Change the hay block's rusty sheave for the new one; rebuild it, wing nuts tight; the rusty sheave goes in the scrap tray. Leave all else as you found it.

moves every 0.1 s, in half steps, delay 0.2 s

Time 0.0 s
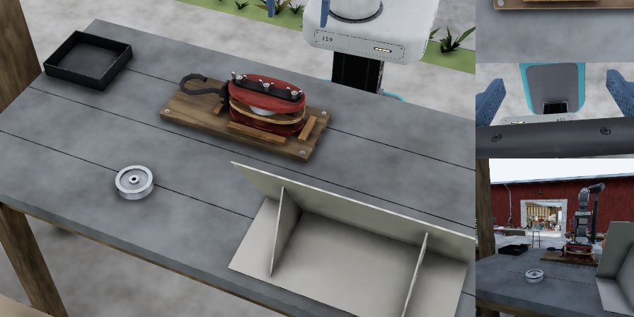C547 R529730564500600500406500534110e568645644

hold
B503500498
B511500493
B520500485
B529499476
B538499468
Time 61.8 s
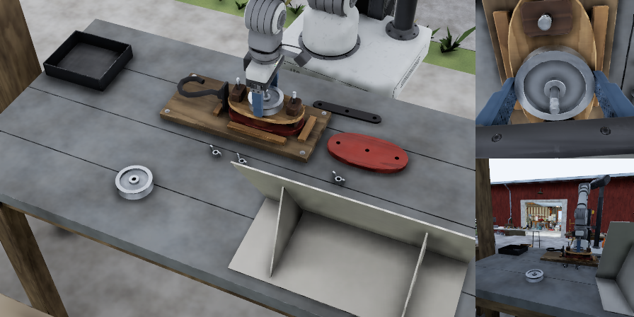C547 R511762531500600500462500407079e544647598

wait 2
R500486500
R500468500
R500450500
R500438500
R498432498
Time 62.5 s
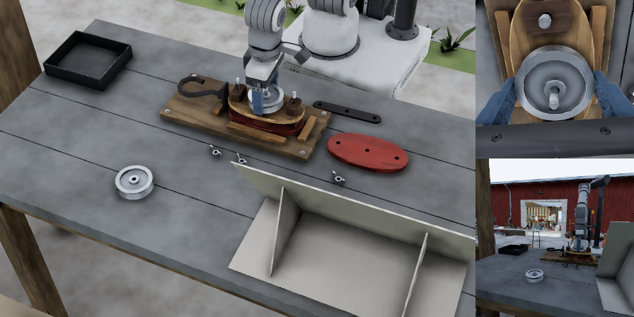C547 R511757531500600500462500407079e546646601

R496436491
R486452470
R475468445
R466484421
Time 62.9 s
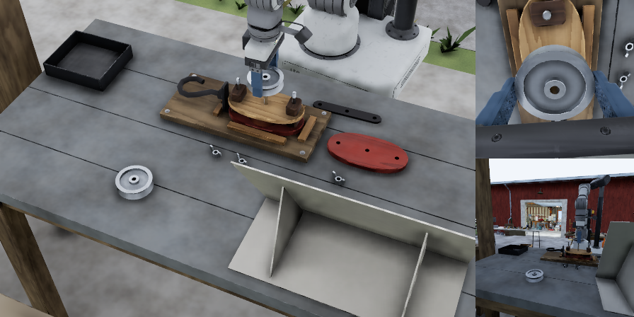C547 R510744530500600500462500407079e547645604

R459494407
R456498400
R454500400
R456504400
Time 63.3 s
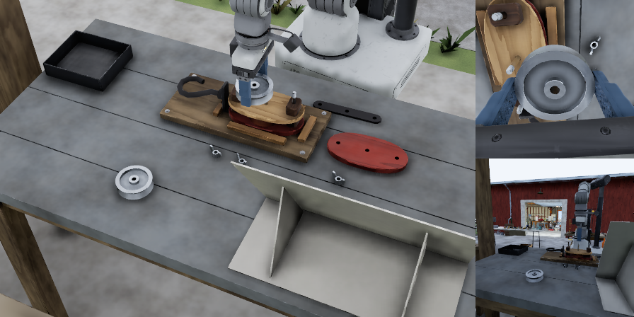C547 R502741512501600501462501407079e539650588

R458514401
R461534409
R466554423
R476572443
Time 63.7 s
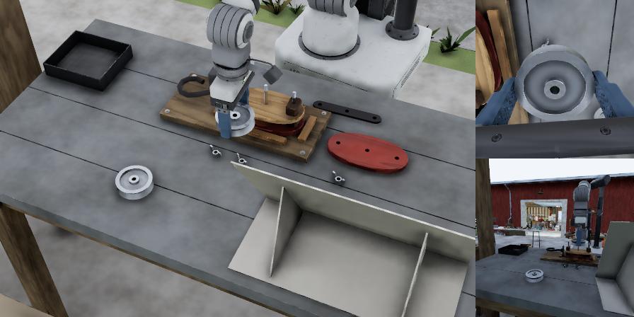C547 R493744491501600500462501407079e530660569

R484584462
R490592479
R496592491
R500576500
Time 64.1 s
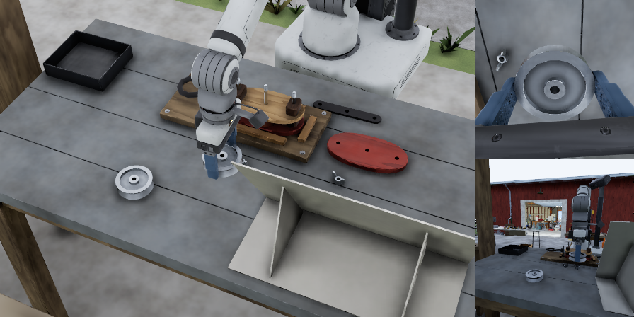C547 R488760480501600500462501407079e524669557

R502556502
R502536502
R502522502
R502508500
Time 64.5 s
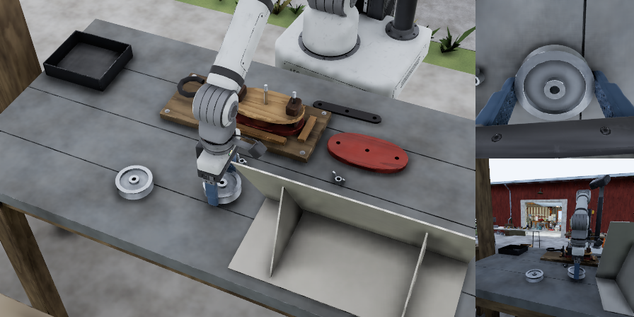C547 R487776479500600500462500407079e522674553

hold
R500500500
hold
R500502502500500500515
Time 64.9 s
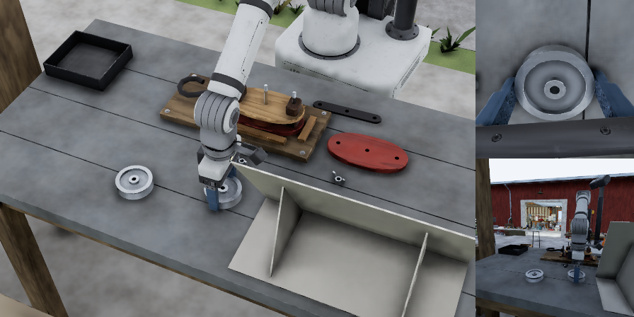C547 R488778479500600500462500407079e522674553

R500500502
hold
hold
R500498500
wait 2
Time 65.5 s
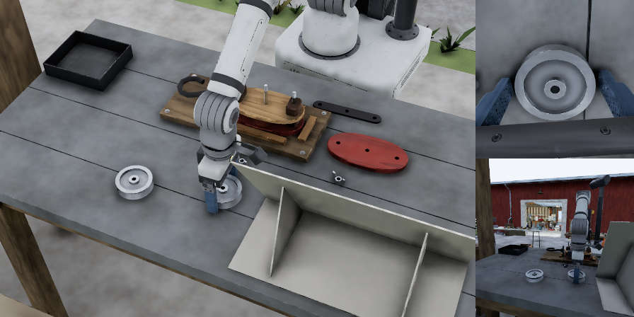C547 R487778479500600500462500407094e522674553

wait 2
R500484500
R500466500500500500462
R500440502
R500420502
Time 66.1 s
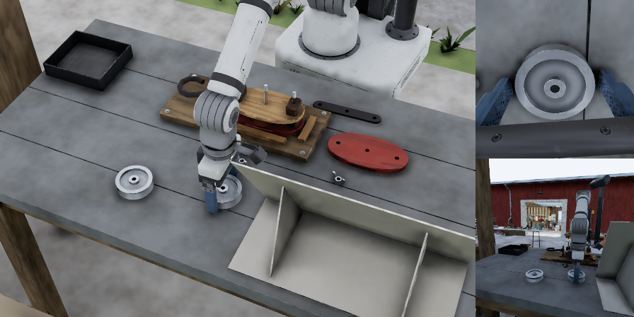C547 R487776479500600500462500407094e523673554

R502410509
R504412519
R505418534
R505426550
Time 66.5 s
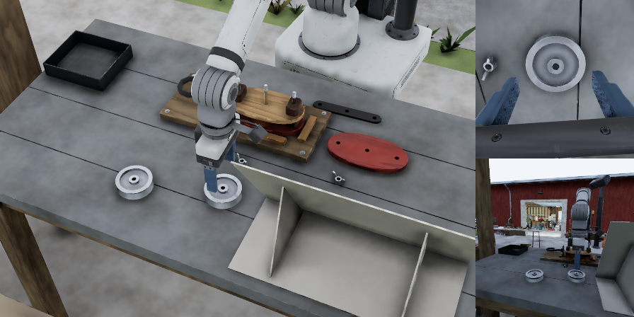C547 R488759481500600500462500407070e526667560

R508440574
R512456593
R514476603
R515490610
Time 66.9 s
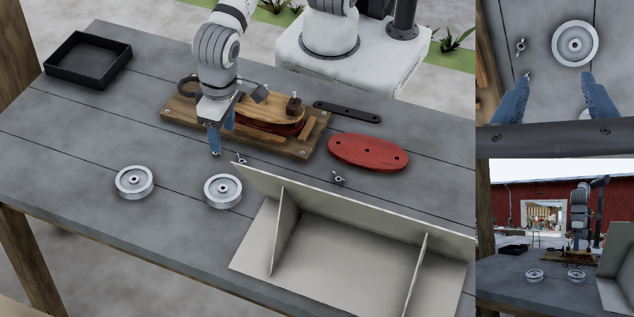C547 R489744493500600500462500407056e531656575

R514498612
R516500612
R515506610
R514514603
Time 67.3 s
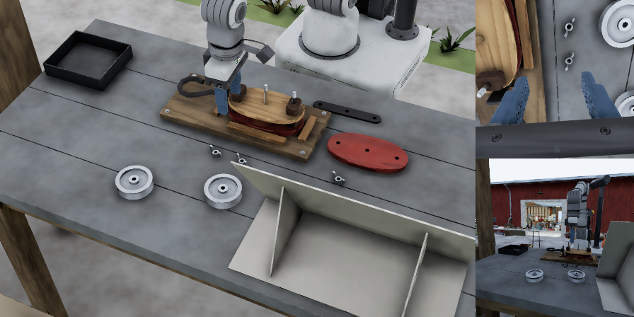C547 R493742517500600499462499407056e539648593

R510540578
R506564546
R502568519
R501556504
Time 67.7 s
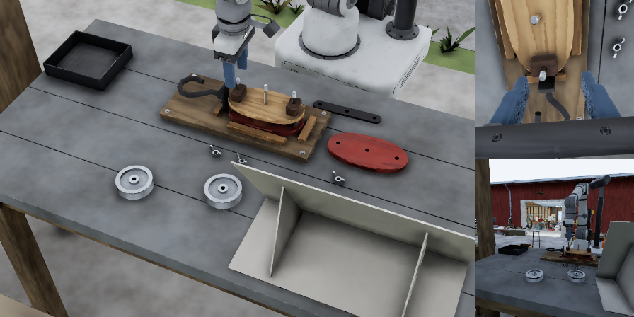C547 R495748536500600499462499407056e543646602

R500542500
R500534500
R500518500
R500506500
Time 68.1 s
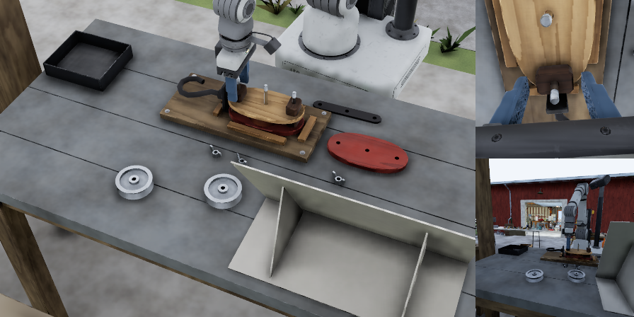C547 R495760538500600500462500407056e540647598

hold
R500500500500500500471
hold
hold
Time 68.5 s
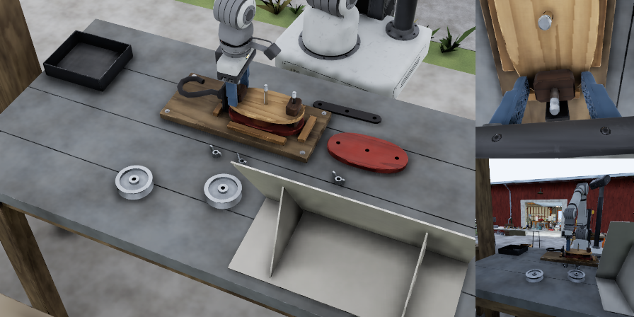C547 R495762538500600500462500407056e539647598

hold
hold
hold
hold
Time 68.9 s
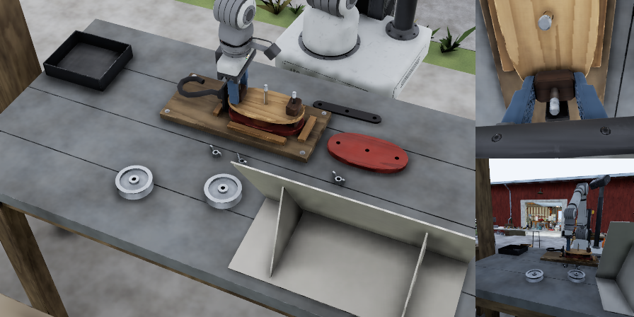C547 R495762538500600500462500407039e540647598

hold
R500484500
R500466500
R500450500
R500440500
R497436497
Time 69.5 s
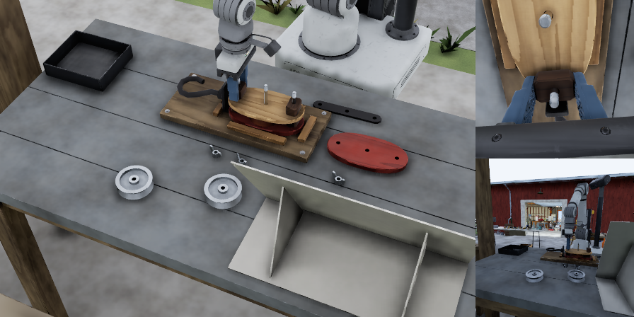C547 R495757538500600500462500407039e542646601

R492438492
R472456471
R453474451
R435494432
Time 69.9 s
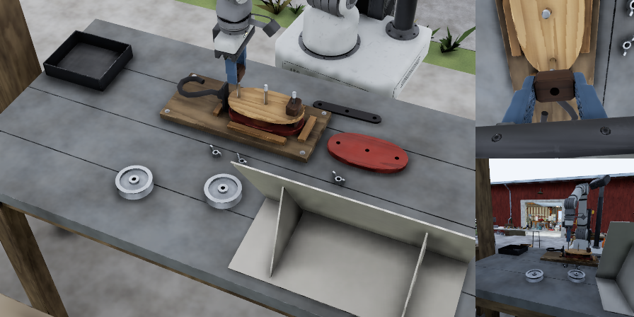C547 R494744536500600500462500407039e543646603

R428508425
R430532425
R437552433
R452574450
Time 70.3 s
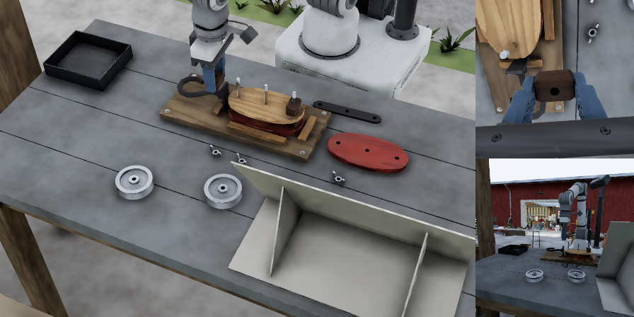C547 R480743522501600500462501407039e531651588

R468588468
R485596484
R495596493
R500582498
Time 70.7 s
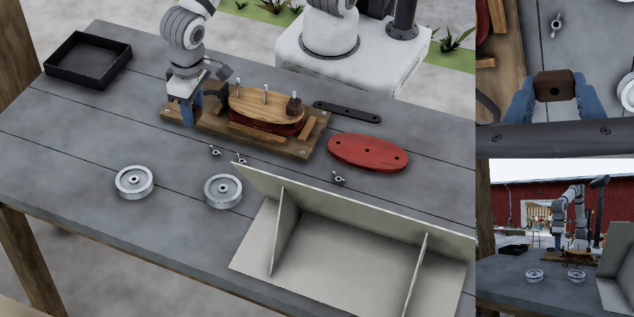C547 R471760512501600500462501407039e521659576

R502562500
R500542502
R500526502
R500512500
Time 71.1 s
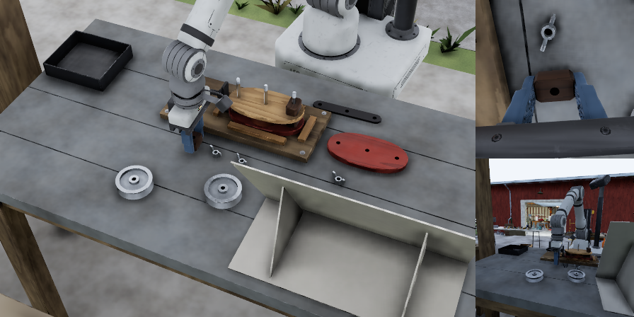C547 R471776512500600500462500407039e517663571

hold
hold
R502500500500500500515
hold
hold
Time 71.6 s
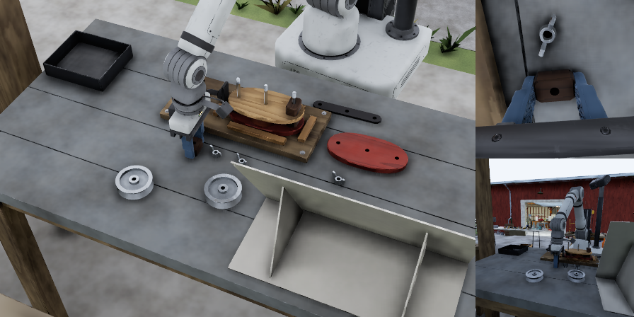C547 R471778512500600500462500407039e516664571

hold
hold
hold
hold
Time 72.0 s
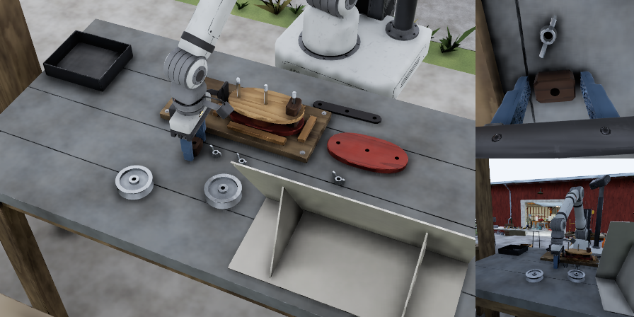C547 R471778512500600500462500407054e516664571

hold
R500484500
R500464500
R500440500
R500422500
R506412501
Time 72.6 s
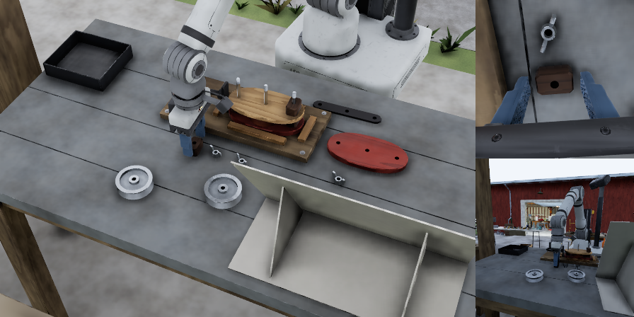C547 R471771512500600500462500407054e519661573

R515412505
R529418508
R546426512
R570440517
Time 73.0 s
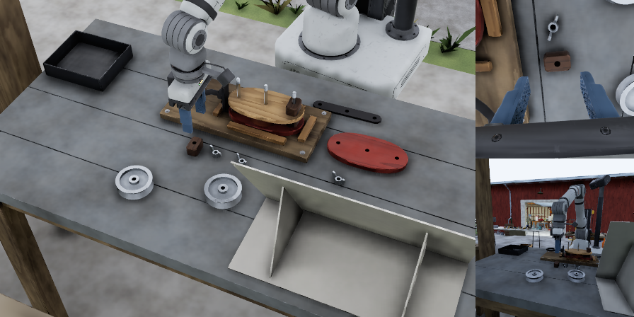C547 R474752512500600500462500407054e525656580

R587456521
R599474526
R605490527
R609498526
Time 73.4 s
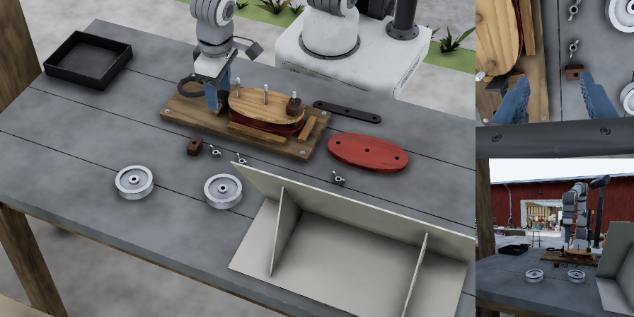C547 R492743517500600500462500407054e537649591

R609500526
R607506528
R599516526
R572542518
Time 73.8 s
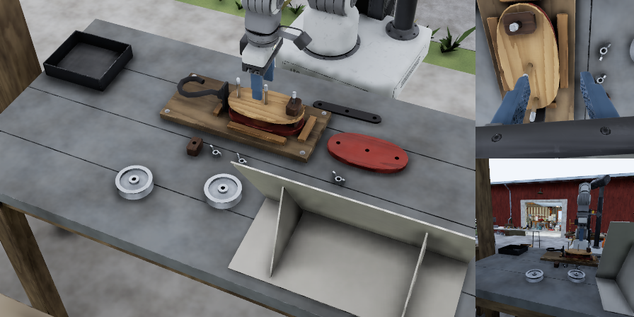C547 R515743523500600500462500407054e547646601

R543564509
R520568502
R506556499
R500544500
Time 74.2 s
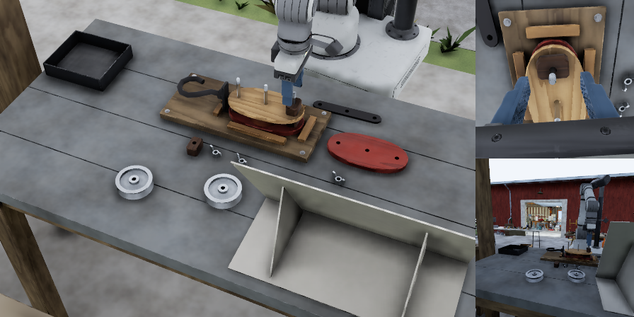C547 R526754525500600500462500407054e549646601

R500534500
R500518500
hold
hold
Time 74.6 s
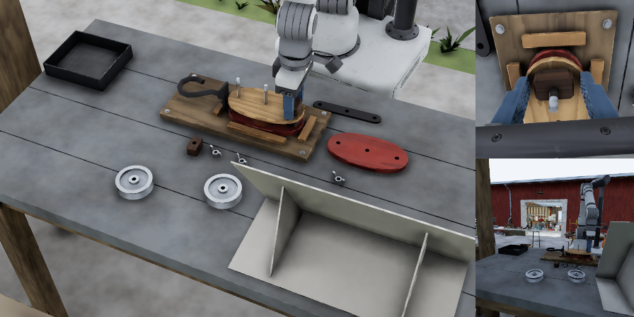C547 R526761525500600500462500407054e547647596

R500500500500500500473
hold
hold
hold
hold
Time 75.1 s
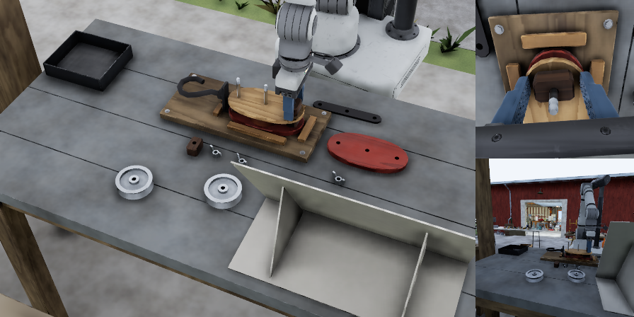C547 R526762525500600500462500407045e547647596

hold
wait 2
R500486500
R500470500
R500454500
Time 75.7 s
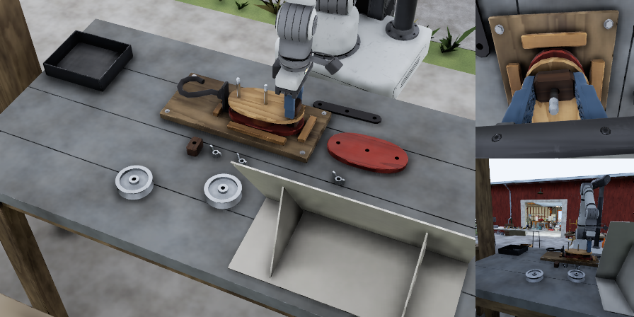C547 R526761525500600500462501407039e548647597

R500446500
R500442500
R501442496
R507452477
